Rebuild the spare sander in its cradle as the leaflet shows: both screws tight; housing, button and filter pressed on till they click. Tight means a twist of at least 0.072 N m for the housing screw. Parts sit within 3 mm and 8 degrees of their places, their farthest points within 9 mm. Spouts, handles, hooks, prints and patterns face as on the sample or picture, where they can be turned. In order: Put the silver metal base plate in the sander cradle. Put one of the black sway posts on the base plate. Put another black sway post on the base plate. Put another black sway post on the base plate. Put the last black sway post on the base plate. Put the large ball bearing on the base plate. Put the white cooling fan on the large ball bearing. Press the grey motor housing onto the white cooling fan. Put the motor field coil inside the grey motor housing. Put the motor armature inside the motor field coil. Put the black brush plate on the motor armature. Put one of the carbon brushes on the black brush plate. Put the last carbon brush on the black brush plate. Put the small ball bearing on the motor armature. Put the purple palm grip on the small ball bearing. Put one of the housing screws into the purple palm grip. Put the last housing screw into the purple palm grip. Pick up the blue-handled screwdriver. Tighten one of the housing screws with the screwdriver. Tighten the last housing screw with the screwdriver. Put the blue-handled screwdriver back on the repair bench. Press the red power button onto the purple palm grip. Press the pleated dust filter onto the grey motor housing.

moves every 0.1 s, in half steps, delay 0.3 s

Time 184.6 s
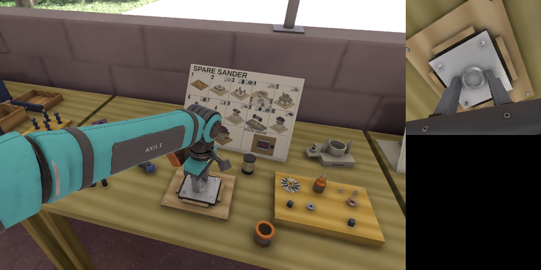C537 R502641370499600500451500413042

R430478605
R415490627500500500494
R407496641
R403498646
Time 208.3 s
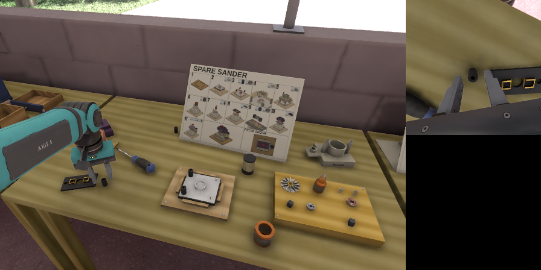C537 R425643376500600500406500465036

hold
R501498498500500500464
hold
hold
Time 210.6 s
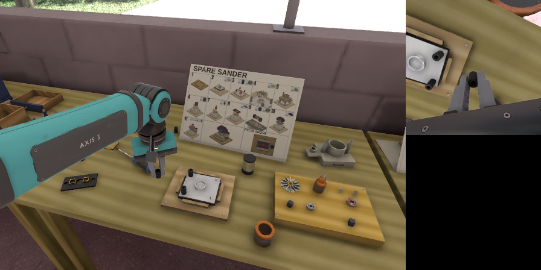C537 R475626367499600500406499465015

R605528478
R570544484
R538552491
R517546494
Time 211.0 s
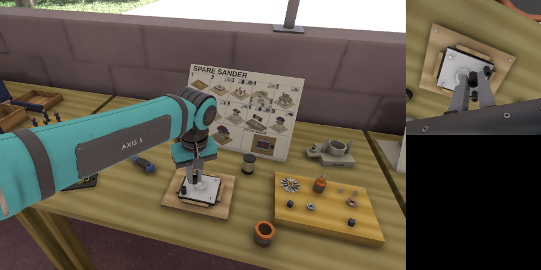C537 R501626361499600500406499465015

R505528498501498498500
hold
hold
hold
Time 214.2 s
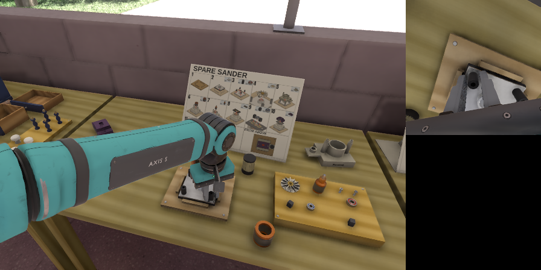C537 R510641359500600500407500464023

R494438504500498500500
R487412510500496500500
R469398531499486497500
R450400555500478496500
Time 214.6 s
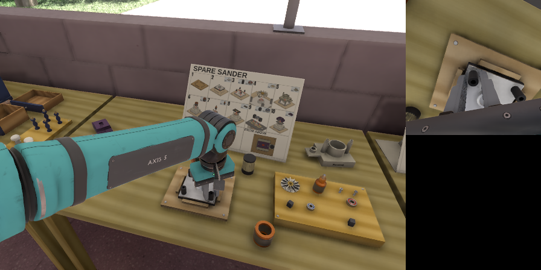C537 R510638359500600501407500464023

R427422589499464493500
R411450615497456492513
R404474637496448491500
R404490650495446492500
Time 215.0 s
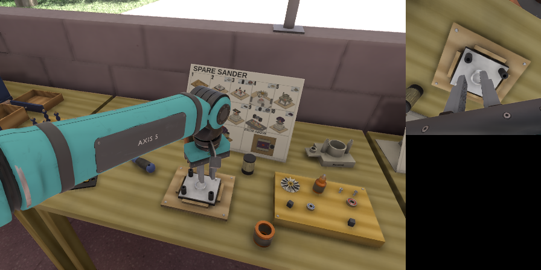C537 R506624364501600500410501457023

R413496658496446492500
R422498663495446493500
R433498668496446493500
R441500672495444494500
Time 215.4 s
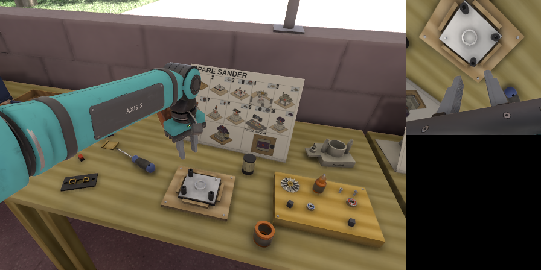C537 R491619385506600499425504434036

R453500675494444492500
R462500676493444493500
R474502672493446492500
R481508662493450494500
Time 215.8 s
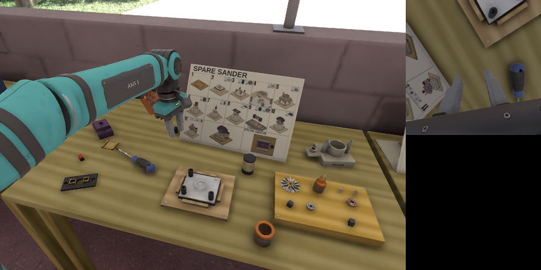C537 R481619411511599498447504415036

R492524634493460494500
R498546601494470495500
R501570562497482497500
R500584531500490498500
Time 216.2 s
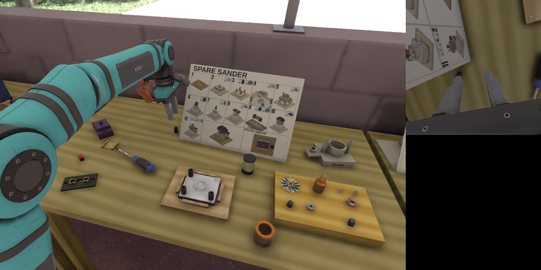C537 R477620438515599497474501404036

R500576510
R500558502
R502532500
R502514498
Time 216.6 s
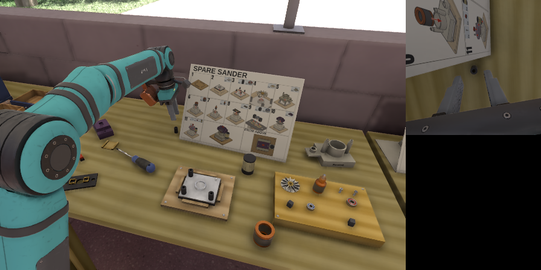C537 R476631449517598497484499401036

hold
hold
hold
hold
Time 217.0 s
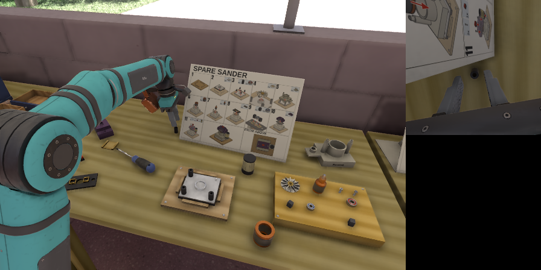C537 R477637449518598497484500401036

hold
hold
R502498498
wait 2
R499506496
R499516496
R499522496
R499524496
R500528498
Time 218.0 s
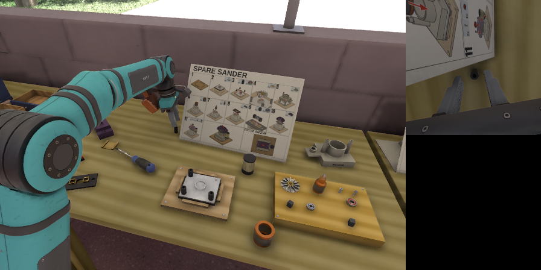C537 R477637449517598497484500401036

R500532498502498502500
R500532498
R500526498
R500514498500500500500
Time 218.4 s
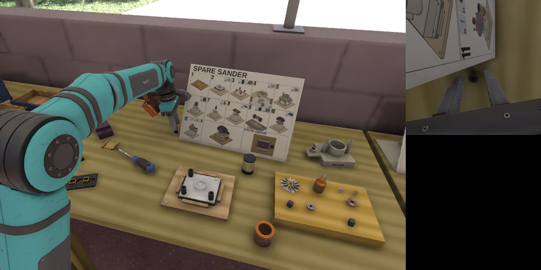C537 R477642449518598497484500401036

hold
hold
R502498498500500500464
hold
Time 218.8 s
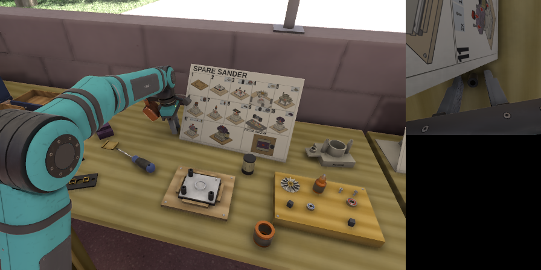C537 R477646449517599498485500401036

hold
hold
hold
hold
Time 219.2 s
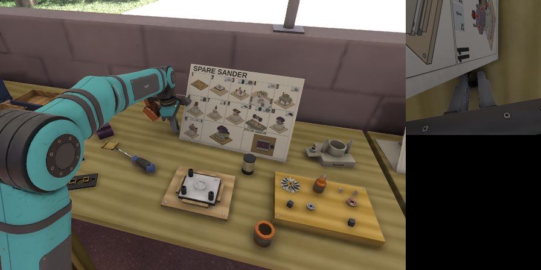C537 R477646449517599497485500401015

R500484498
R500470498
R500440498
R500416498
R499402496
R501404492
R502428473500502500500
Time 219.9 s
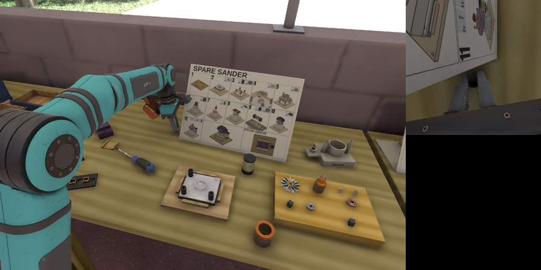C537 R477643449517599497485500401014

R504454449500506500500
R511476411500508500500
R517488378500512500500
R529494353500514500500
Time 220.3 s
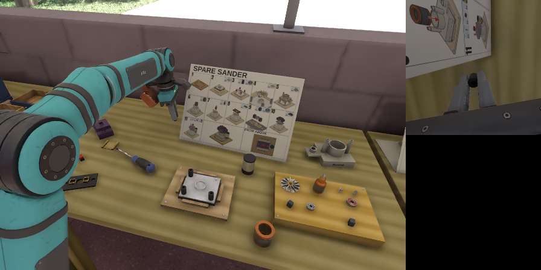C537 R477629448517599497485500401014

R541496340500516500500
R556498335500516500500
R567498337500516500500
R579498342500516500500
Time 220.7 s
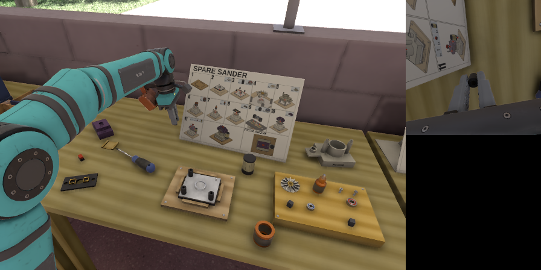C537 R479626432517599497479500402014

R591498348498516501500
R603498356498516499500
R611498368497516499500
R609502386497516499500
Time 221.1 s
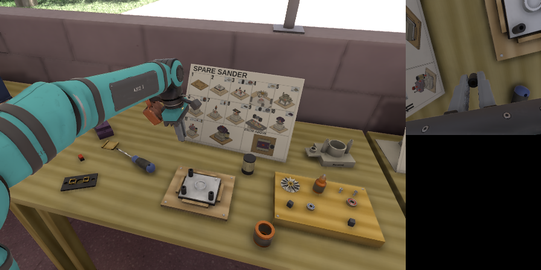C537 R488626407516599496471501404014

R599506406499514498500
R577526433
R553542456499506498500
R530548478
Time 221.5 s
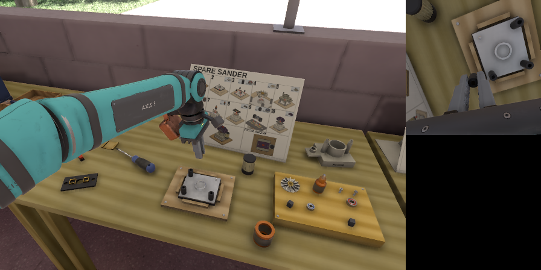C537 R505626386516599494463500407014

R513544490
R503526497
R499512498
hold
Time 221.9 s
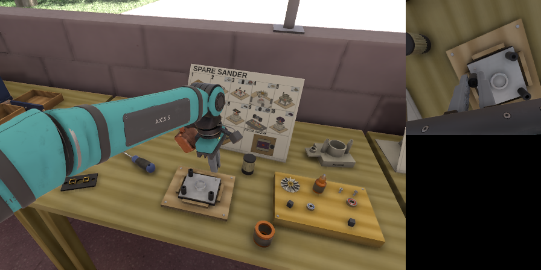C537 R515631377516599493459500409014

hold
hold
hold
R497498499
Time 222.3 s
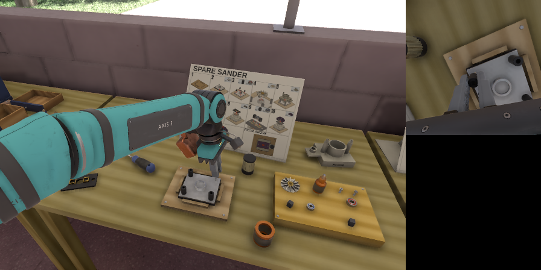C537 R516635377516598493459500409014

R496498500
hold
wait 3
R499500498
R498502496
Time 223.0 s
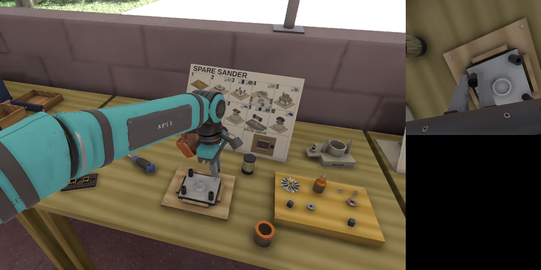C537 R515635377516598493459500409014

R498506495
R498508495
R498508495
R498510496
R499510498
R499508498
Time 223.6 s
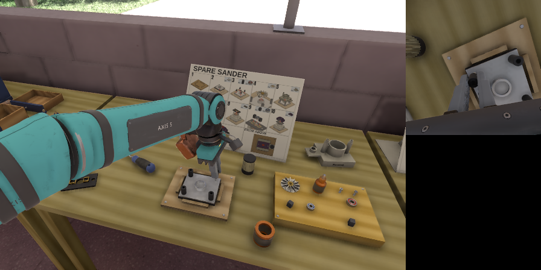C537 R515636377516598493459500409014

hold
R497502499
hold
hold
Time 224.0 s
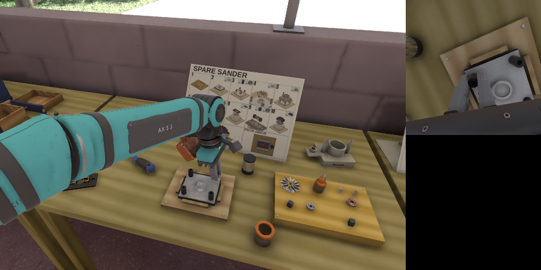C537 R515638376516598493459500409014

R499506498
R499512498
R499518498
R499518498
R497512499
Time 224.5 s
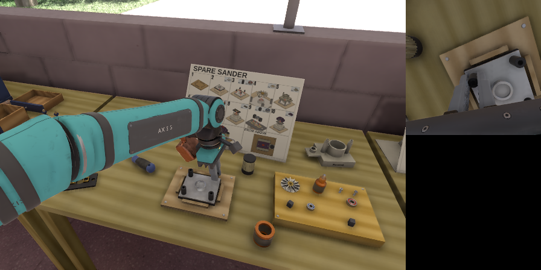C537 R515639376516598493459500409014

R497502499
hold
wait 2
R497502499501500502510
R497502499501500502508
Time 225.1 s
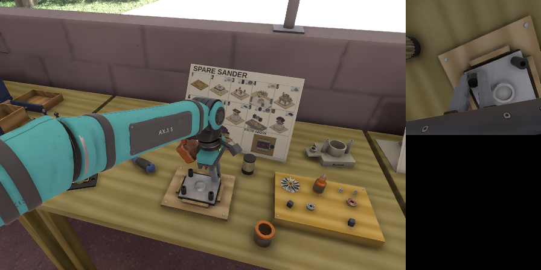C537 R515640376516598493459500409014

hold
hold
R499490498
R499478498
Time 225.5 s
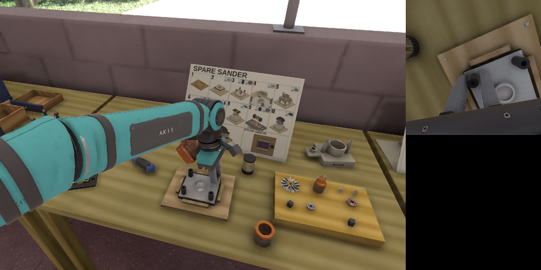C537 R515641376515599493459500409022

R501458497
R504436494502502499500
R518428485502506499500
R540436471503512501500
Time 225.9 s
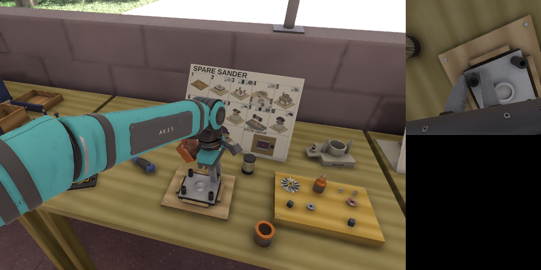C537 R515639376515599493459500409022

R569456455503520503500
R601476438506528504500
R625490429506536504524
R643496424509540504500
